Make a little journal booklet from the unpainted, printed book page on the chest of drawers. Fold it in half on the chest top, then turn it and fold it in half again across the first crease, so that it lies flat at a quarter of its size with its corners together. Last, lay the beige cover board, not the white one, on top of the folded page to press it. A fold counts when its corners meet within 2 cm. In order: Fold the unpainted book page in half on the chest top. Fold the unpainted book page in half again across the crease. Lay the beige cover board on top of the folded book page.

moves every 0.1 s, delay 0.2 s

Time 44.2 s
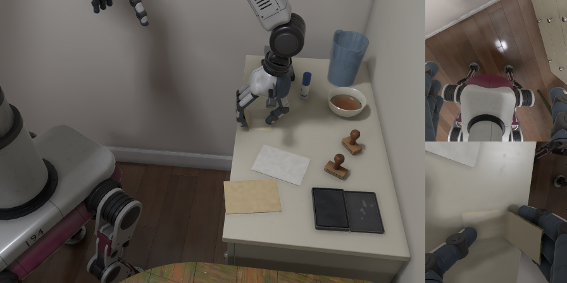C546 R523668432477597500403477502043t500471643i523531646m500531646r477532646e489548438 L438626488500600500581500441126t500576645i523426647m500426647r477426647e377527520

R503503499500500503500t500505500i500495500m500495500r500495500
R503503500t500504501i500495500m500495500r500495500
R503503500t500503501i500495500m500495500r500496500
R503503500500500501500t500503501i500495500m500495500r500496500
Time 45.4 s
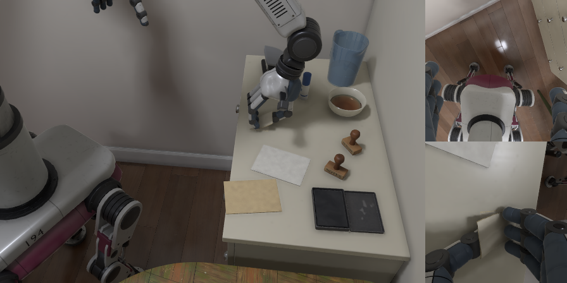C546 R527669432471596500404471502011t500487642i523516646m500516645r477516645e492554435 L438626488500600500581500441126t500576645i523426647m500426647r477426647e377527520

R501500500500500501500t500496502i500501501m500501501r500501501
R502498500500500503500t500492503i500504501m500504501r500504501
R502495500501500506500t500490503i500505501m500506501r500506501
R500492499501501508500t500491502i500505500
R499491497500507508500i500503500r500503500
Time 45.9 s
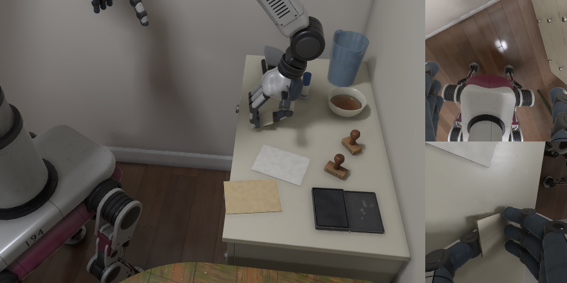C546 R527668432467594501406467502020t500481644i523519646m500519646r477519647e493555433 L438626488500600500581500441126t500576645i523426647m500426647r477426647e377527520

R499491495500512507500
R499494496500510504500t500499500
hold
hold
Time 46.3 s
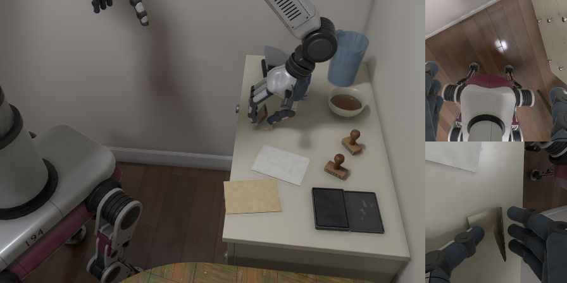C546 R527664431458591506410458513028t500476645i523522646m500522647r477522647e496555430 L438626488500600500581500441126t500576645i523426647m500426647r477426647e377527520

hold
Rt500504500i500496500m500496500r500496500
R499499500t500505500i500495500m500495500r500495500
Rt500505500m500495500r500495500
R499499500t500505500i500495500m500495500r500495500
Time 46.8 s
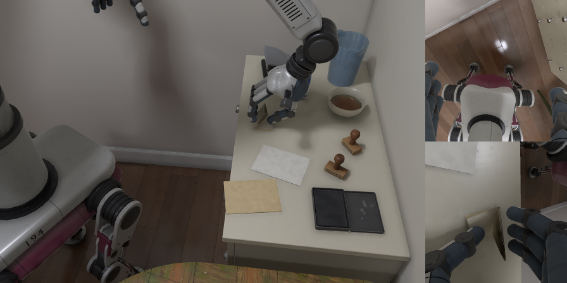C546 R526664431458591506410458513023t500479645i523519646m500519647r477519647e496554430 L438626488500600500581500441126t500576645i523426647m500426647r477426647e377527520

Rt500505500i500495500m500495500r500495500
R499499500t500505500i500495500m500495500r500495500
R498499500t500505500i500495500m500495500r500495500
Rt500505500i500495500m500495500r500495500
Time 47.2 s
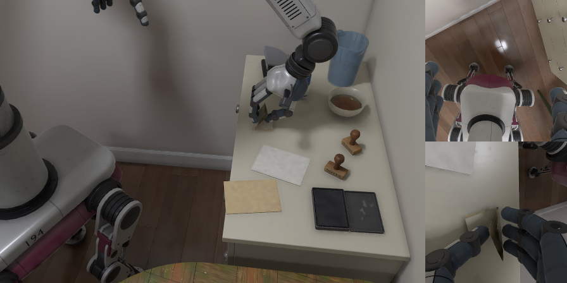C546 R526664431458591506410458513011t500484645i523514647m500513647r477514647e496554430 L438626488500600500581500441126t500576645i523426647m500426647r477426647e377527520

R499499501t500505500i500495500m500494500r500495500
R499499501500500499500t500505500i500495500m500494500r500495500
R500497501500500493500t500505500i500495500m500494500r500495500
R500496500499500486500t500505500i500495500m500494500r500495500
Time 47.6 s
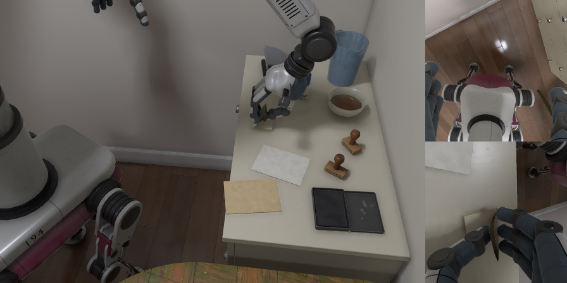C546 R525663431459591506410458513000t500490645i523508647m500507647r477508647e495553431 L438626488500600500581500441126t500576645i523426647m500426647r477426647e377527520

R500495500497500482500t500506500i500495500m500493499r500494500
R500496500497500481500t500503499i500497500m500496498r500497500e484473517
R501498500497500481500t500507497i500497499m500493497r500497499e486476513
R500499500498500482500t500511495i500496498m500490496r500496498
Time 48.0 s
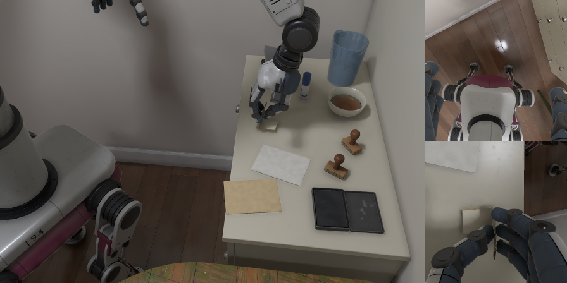C546 R526662431481598503403481514000t500490647i523503647m500507649r477502647e489542438 L438626488500600500581500441126t500576645i523426647m500426647r477426647e377527520

R500500501498500482500t500514494i500495498m500488496r500495498
R501501501498500482500r500496498
R501503499497500483500
R497506493495500485500e534483458
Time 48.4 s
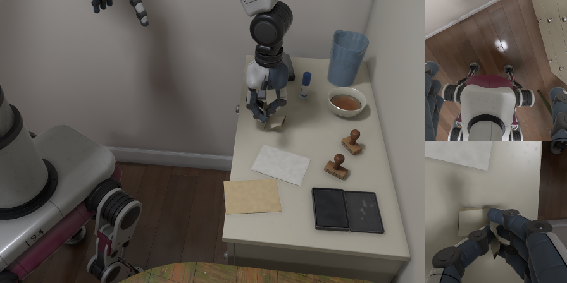C546 R527662431508600500401508515000t500492646i523498645m500508649r477498645e486534440 L438626488500600500581500441126t500576645i523426647m500426647r477426647e377527520

R498505496496500485500e550489434
R504502504499499482500e541503441
R504503503499500481500
R502505502498500481500
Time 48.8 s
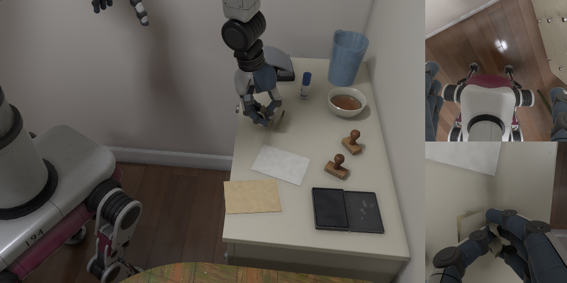C546 R527663430530595495406531513000t500492646i523498645m500508649r477498645e501530420 L438626488500600500581500441126t500576645i523426647m500426647r477426647e377527520

R501505500498500485500
hold
R501500500500500498500
hold
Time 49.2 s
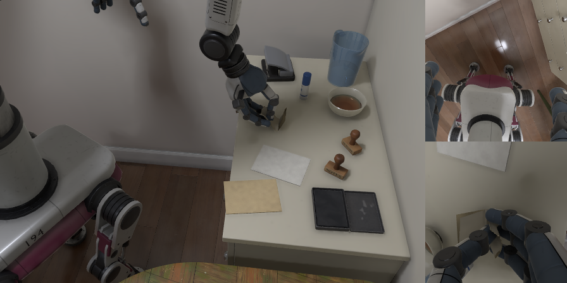C546 R528665430549587492414550513000t500492646i523497645m500508649r477498645e502536419 L438626488500600500581500441126t500576645i523426647m500426647r477426647e377527520

hold
R500501500
hold
R500499500t500508496i500503501m500491496r500503501
Rt500503498i500506502m500495497r500506502
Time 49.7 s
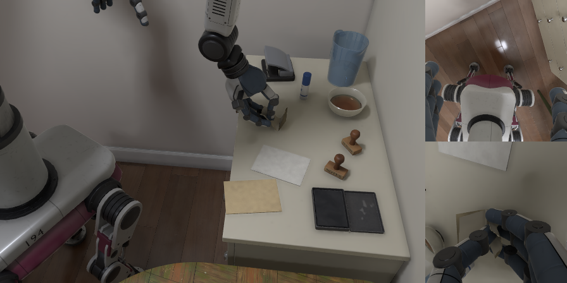C546 R528665430549587492414550513000t500492646i523497645m500508649r477498645e502537419 L438626488500600500581500441126t500576645i523426647m500426647r477426647e377527520

R500498500t500492499i500516502m500506497r500516502
R499498500t500499499i500507501m500499497r500507501
R497497500501500502500t500490499i500512500m500507498r500512500
R495496500501500504500t500496500i500504500m500503500r500504500
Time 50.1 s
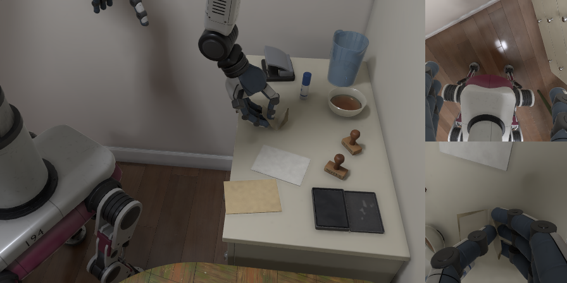C546 R528664430549587492414550513003t500489645i523508647m500510647r477508646e502536419 L438626488500600500581500441126t500576645i523426647m500426647r477426647e377527520

R495495501501500504500t500489500i500511500m500511500r500511500
R495494501500500505500t500496500i500504500m500504500r500504500
R496491500501500511500t500490500i500510500m500510500r500510500
R498488500502500516500t500496500i500504500m500503500r500504500
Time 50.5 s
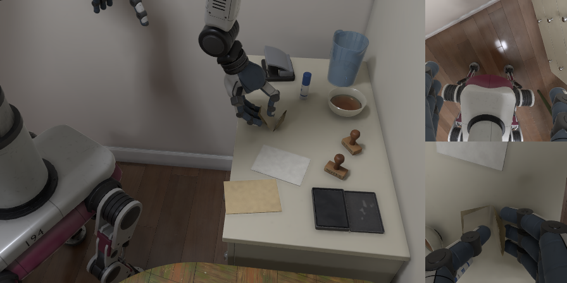C546 R525662431544590493411544513018t500482645i523517647m500517646r477517646e502532418 L438626488500600500581500441126t500576645i523426647m500426647r477426647e377527520

R501490499502500515500t500490500i500509500m500509500r500509500
R505493501502500512500t500493500i500507500e492488508
R506495501501500511500e503495491
R505496501501500508500e509499482
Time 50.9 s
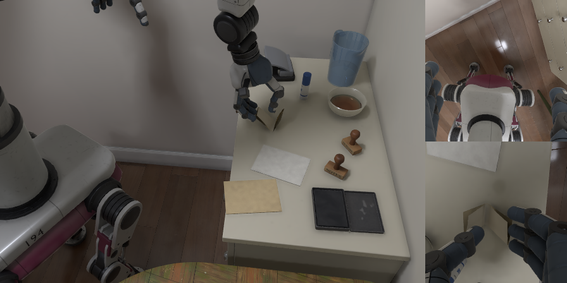C546 R525658430524597496404525514034t500473645i523525647m500525646r477525646e500525419 L438626488500600500581500441126t500576645i523426647m500426647r477426647e377527520

R501499499501500504500
hold
R499500500
hold
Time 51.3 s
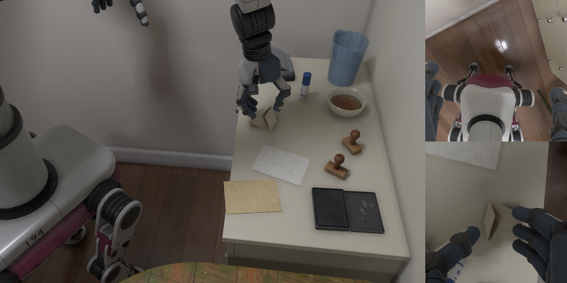C546 R526657431517599498403517514039t500471645i523528647m500528646r477527646e502524414 L438626488500600500581500441126t500576645i523426647m500426647r477426647e377527520

Rt500499500i500501500m500501500r500501500
R502502501500504501500t500498500i500502500m500502500r500502500
R504504501501510503500t500499500i500501500m500501500r500501500
R505505500501513504500t500496500i500503500m500503500r500504500
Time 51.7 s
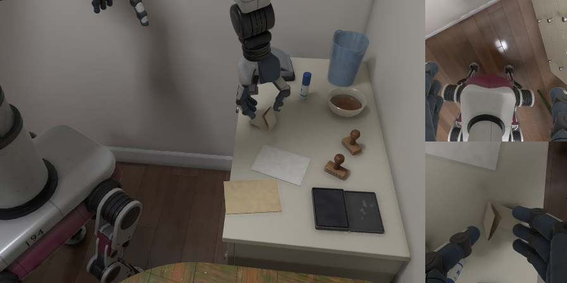C546 R526658431516599497403517516040t500470645i523528647m500528646r477528646e503525413 L438626488500600500581500441126t500576645i523426647m500426647r477426647e377527520

R505505500501514504500t500499500i500501500m500501500r500501500
R505504501502515504500t500496500i500504500m500504500r500504500
R505505500502515505500
R503512499501510504500t500497500r500503500
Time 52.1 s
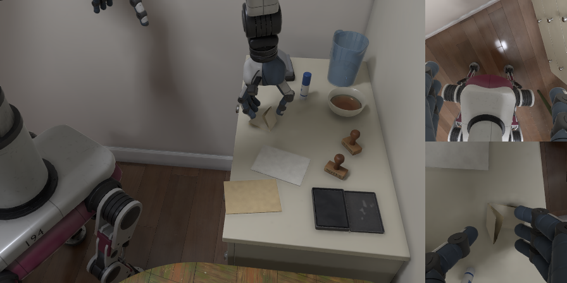C546 R528659431510599497407510536045t500468645i523530647m500530646r477530646e507529404 L438626488500600500581500441126t500576645i523426647m500426647r477426647e377527520

R502522500501505503500
R500525500501501501500
R500520500t500501500i500499500m500499500r500499500
R499511501500500498500t500502500
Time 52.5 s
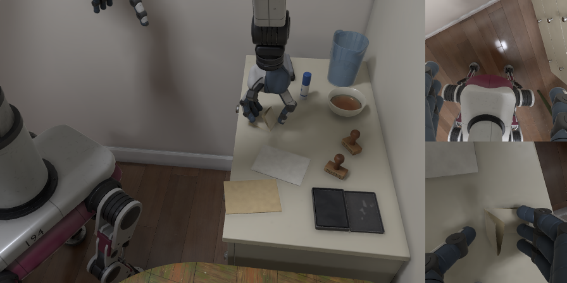C546 R529667431504600497411505545049t500466645i523533647m500533646r477533646e509538401 L438626488500600500581500441126t500576645i523426647m500426647r477426647e377527520

R498506501499500497500t500506499i500498500m500498500r500498500
R497506502498500496500t500509498i500496500m500497500r500496500
R497505502497500496500t500510498i500496500m500497500r500496500
R498505501497500495500t500507499m500498501
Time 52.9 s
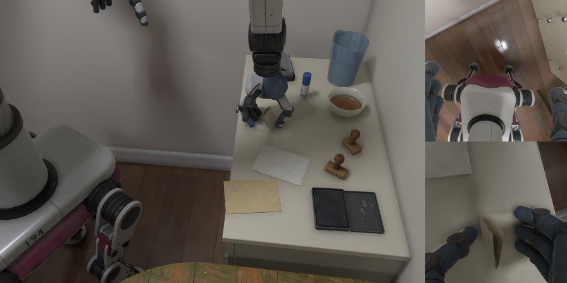C546 R528669431507600497411508545040t500470644i523528645m500528645r477528645e508538406 L437626488500600500581500441126t500576645i523426647m500426647r477426647e377527520

R499505501497500494500t500507499i500497501m500497501r500497501
R499504501497500494500t500506499i500497501m500497501r500497501
R499504501497500495500t500505499i500497501m500497501r500497501
R500504500498500496500t500505499i500497500m500497500r500497500
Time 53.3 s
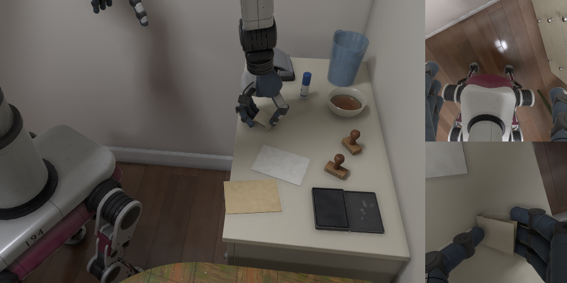C546 R526669432513599493412515545027t500478643i523524645m500523645r477523645e503536417 L437626488500600500581500441126t500576645i523426647m500426647r477426647e377527520

Ri500497501m500498501
Rt500503500r500499501
R501504499t500501501
Rt500498501i500501501m500501501r500501501
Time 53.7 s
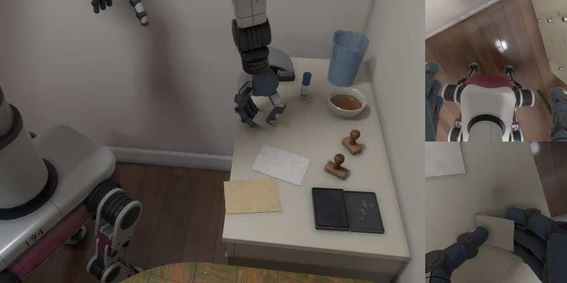C546 R526669432516598492412518545020t500482642i523519645m500520645r477520645e501536422 L437626488500600500581500441126t500576645i523426647m500426647r477426647e377527520

R501504499t500502500i500499501m500499501r500499501
R500505500500500501500t500503500i500499501r500499501
R500506499502500504500t500505499i500498500m500499500r500498500
R501507498504500508500t500505499i500498501m500499501r500498501
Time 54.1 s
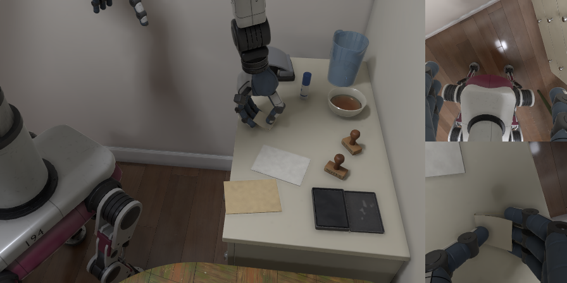C546 R526669433516598492412518545017t500483643i523517645m500517645r477517645e501536421 L437626488500600500581500441126t500576645i523426647m500426647r477426647e377527520

R502506498504500508500i500499501m500499501r500499501
Rt500501500m500501501
R502505499500500501500t500499501i500501501m500502501r500501501
Rt500498501r500502501
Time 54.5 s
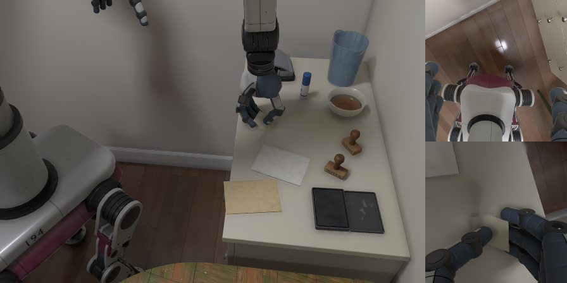C546 R525669433506600497411507545010t500487642i523514645m500514644r477514645e508538407 L437626488500600500581500441126t500576645i523426647m500426647r477426647e377527520

Rt500497502i500502502m500503502
Rt500497502
R502505498502500504500t500497501i500502502r500502502
R503505497505500511500
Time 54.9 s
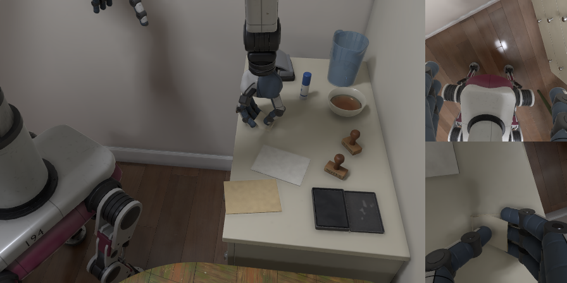C546 R525669433506600497411506545012t500485644i523515645m500515645r477515645e508539406 L437626488500600500581500441126t500576645i523426647m500426647r477426647e377527520

R504504496507500515500t500498501
R503504497508500517500
R500504498507500514500t500496502i500501500r500501500
R497504499504500508500t500495502i500501500
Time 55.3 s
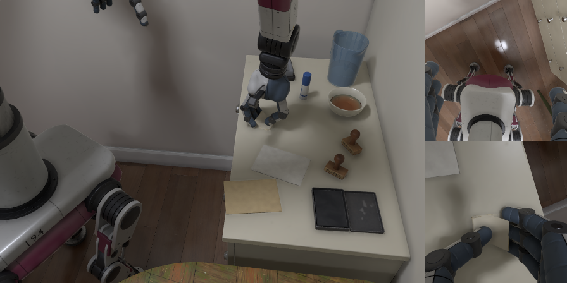C546 R526669433487599506412485545013t500486642i523516647m500517646r477516647e512547388 L437626488500600500581500441126t500576645i523426647m500426647r477426647e377527520

R494504501t500488502i500507500m500507500r500507500
R494503502501500502500t500490502i500505500m500504500r500504500
R494503502t500484503i500509500m500508500r500508500
R494504501501500502500t500483503i500507500m500507500r500507500
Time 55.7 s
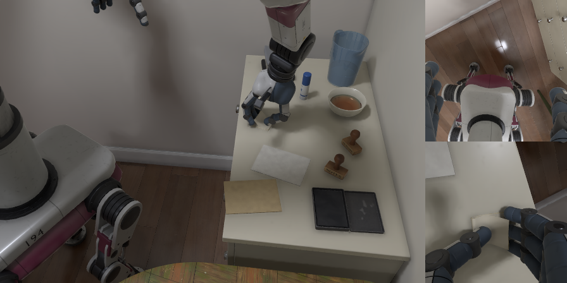C546 R525668433480598510413478544021t500483642i523521647m500521646r477521647e513550384 L437626488500600500581500441126t500576645i523426647m500426647r477426647e377527520

R495504501t500483503m500505500
Rt500483503
Rt500484503
R499506499t500484503
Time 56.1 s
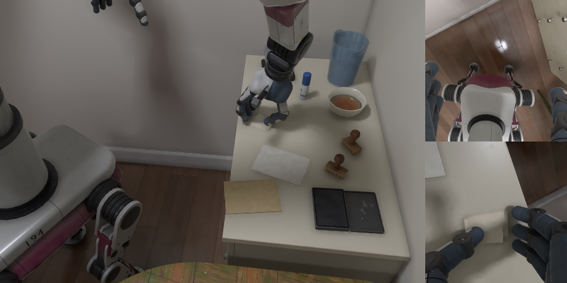C546 R524668434479597511413477544034t500475643i523527647m500527646r477527647e513549384 L437626488500600500581500441126t500576645i523426647m500426647r477426647e377527520

Rt500486504i500499500r500499500
R500502499499499499500t500495502m500499500
R500496499497499496500t500501501i500497500m500498500r500497500
R500489499495500491500t500498501i500499500m500500501r500499500
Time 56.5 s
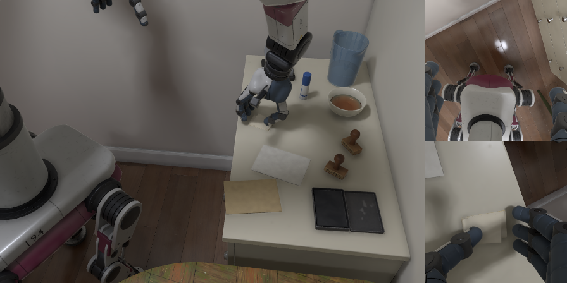C546 R523667434480598510413478544036t500473644i523527647m500527646r477527647e513549384 L437626488500600500581500441126t500576645i523426647m500426647r477426647e377527520

R501482500494500487500t500503500i500498500m500499500r500498500
R502484499495500489500t500502501i500498500m500497500r500498500e495472521
R502493499497500494500t500502500m500498500e497487511
Rt500505499i500496499m500496499r500496499
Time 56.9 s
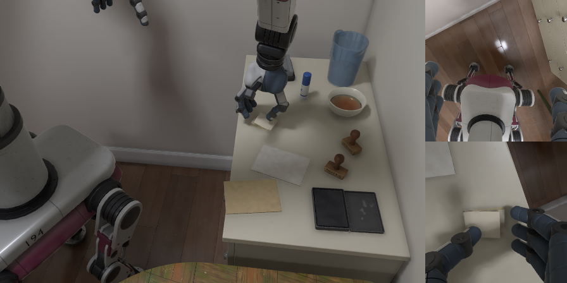C546 R524662433496600503411495545034t500474644i523525647m500526647r477525647e511537392 L437625488500600500581500441126t500576645i523426647m500426647r477426647e377527520

Rt500501500i500499500m500499500r500499500
hold
R504503499498500496500t500498501
R509508497494500490500
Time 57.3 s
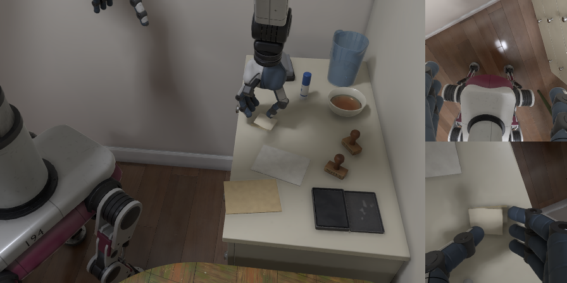C546 R524662433497600502411497545030t500476644i523523646m500523646r477523646e511536393 L438626488500600500581500441126t500576645i523426647m500426647r477426647e377527520

R508512498492500485500
R503513500492500484500
R499511501495499489500
R498509501t500501500m500499500
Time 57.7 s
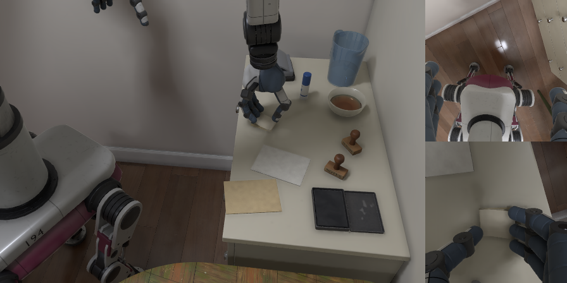C546 R528666432516598492412518545031t500475645i523523646m500524647r477523646e504534414 L438626488500600500581500441126t500576645i523426647m500426647r477426647e377527520

R500508500501500503500t500503499i500499500r500499500
R501507499505501510500t500506499i500498500m500498500r500497500
R502508498507501515500t500502499i500500501m500500501r500500501
R503509497508500517500t500499500i500502501
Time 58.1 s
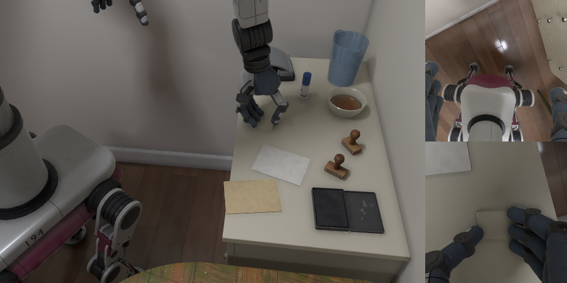C546 R527668432513599493412515545026t500477644i523520646m500520645r477521646e506537412 L437625488500600500581500441126t500576645i523426647m500426647r477426647e377527520

R503508497509500518500t500497501i500503501r500503501
R504506497509500518500t500496502i500505502m500505502r500505502
R501505498507500514500t500492502i500507501m500507501r500506500
R497505500504500508500t500490503i500504500m500504500r500503500
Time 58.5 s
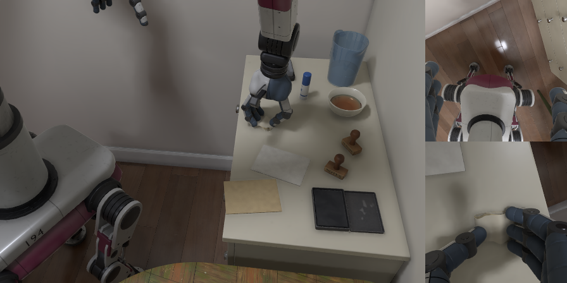C546 R528669432489599505411488545024t500480643i523522647m500522647r477522647e512548387 L437626488500600500581500441126t500576645i523426647m500426647r477426647e377527520

R495505501502500504500t500488504
Rt500489504
R498507499t500489504
Rm500499500
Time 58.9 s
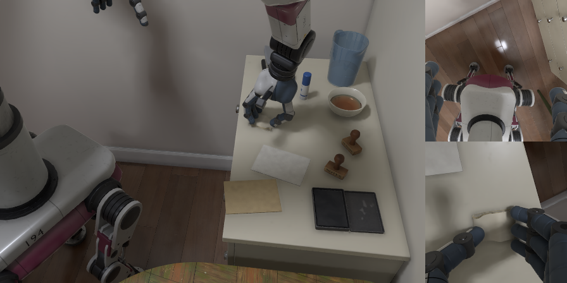C546 R527668433483598509412481545032t500476644i523525647m500526647r477525647e513550384 L437626488500600500581500441126t500576645i523426647m500426647r477426647e377527520

Rt500489504
R499504499
R499499499t500488504
R499489499t500488503
R499477499501500502500i500499500
R499468495501503501500t500488499i500508500m500509500r500508500
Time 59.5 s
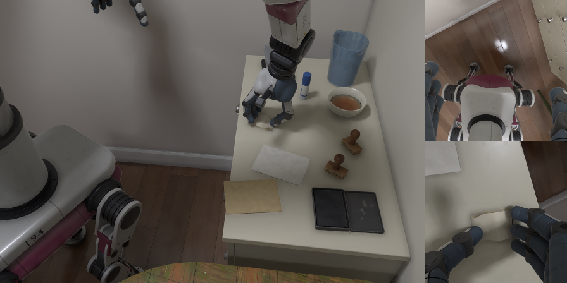C546 R527667433483598508412481544036t500471646i523525647m500525647r477525647e513548383 L438626488500600500581500441126t500576645i523426647m500426647r477426647e377527520

R498466488500506500500t500489498i500516500m500517500r500517500
R495472480498511500500t500484498i500523500m500524500r500524500e498479471
R492483471497515499500t500481499i500526500m500525500r500526500
R491492466497518499500t500485499
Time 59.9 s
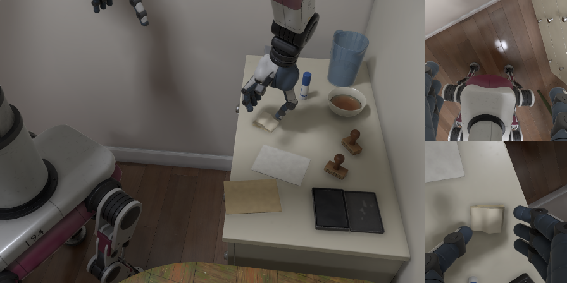C546 R526654429484598510415481550060t500458646i523536647m500536647r477536647e512538373 L438626488500600500581500441126t500576645i523426647m500426647r477426647e377527520

R491497465497519499500i500510499
R491502465496519498500m500504499r500503499
R491506465496519498500e495492480
R491508465496519498500e495494482 Le501500499
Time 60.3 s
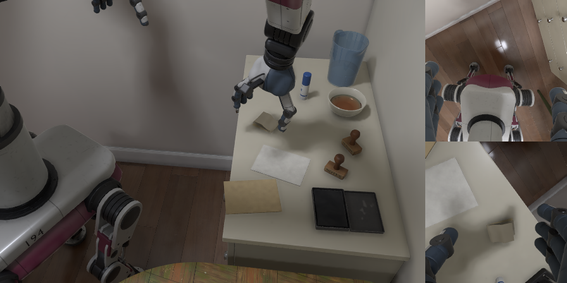C546 R523651415488599510431485571097t500442645i523557647m500556647r477557647e510532361 L438626488500600500581500441126t500576645i523426647m500426647r477426647e377527520

R491508464496519498500
R491508465496519498500
R491508466497519498500
R491508465496519499500
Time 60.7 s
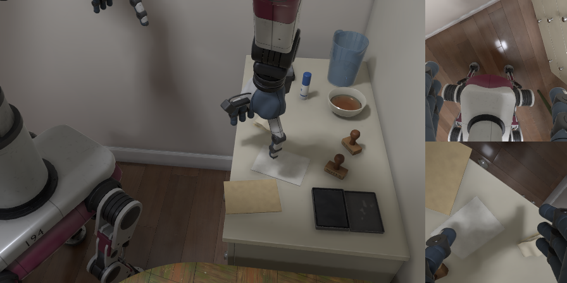C546 R519654400494600507454491588099t500441645i523558646m500558646r477557647e508529355 L438626488500600500581500441126t500576645i523426647m500426647r477426647e377527520

R491508464496519499500e498493500
R491508465496519498500e498496497
R491508465496519498500
R493506474497514498500
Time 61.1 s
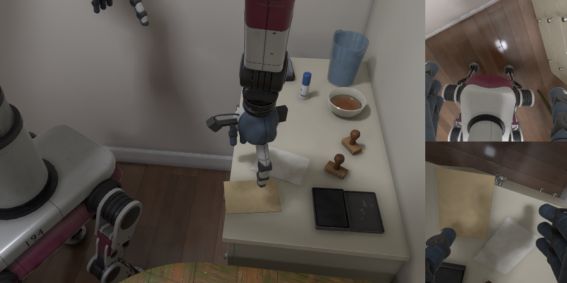C546 R515658385498600503480496598099t500441645i523558646m500558646r477557647e507526354 L438626488500600500581500441126t500576645i523426647m500426647r477426647e377527520

R496504488
hold
hold
R500502500
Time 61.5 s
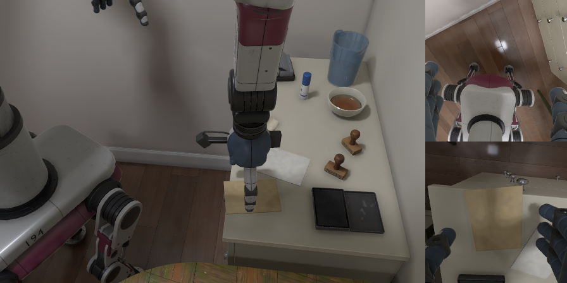C546 R513660376500600500496500600099t500441645i523558646m500558646r477557647e506526352 L438626488500600500581500441126t500576645i523426647m500426647r477426647e377527520

R500511500
R500521500
R500521500
R501515500
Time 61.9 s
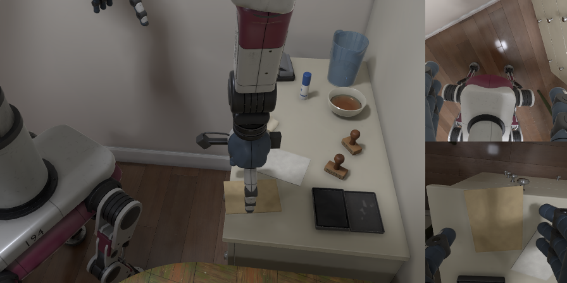C546 R513663376500600500496500600099t500441645i523558646m500558646r477557647e506531349 L438626488500600500581500441126t500576645i523426647m500426647r477426647e377527520

R500510500500500500500
R500507500
R500504500
hold
